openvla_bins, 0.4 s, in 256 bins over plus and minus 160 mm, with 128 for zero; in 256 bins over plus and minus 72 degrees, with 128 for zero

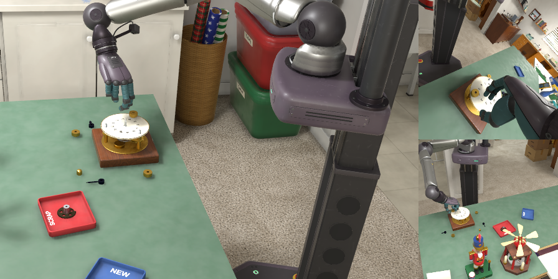R -246 -104 1706, -11 84 53, 58 49 -65, 30, tips 15 24 124, 24 69 125, 6 69 125, -10 40 66, -21 39 60. Base. Camera 977, 11 -84 -54

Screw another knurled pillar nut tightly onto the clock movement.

104 132 129 135 70 91 80 128 128 128 128 128 128 128 128 128 128 128 128 128 128 128 128 128 128
